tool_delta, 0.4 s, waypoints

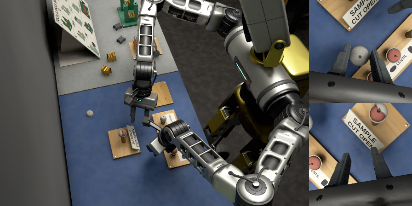R -59 1041 657, -10 93 -35, -96 1 29, 37. L 0 1035 554, -31 91 28, 68 0 73, 36. Base. Camera 1119, 0 82 58, 100 0 0

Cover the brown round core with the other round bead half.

R492597501497503506500 L508574511499500500499 B500500500
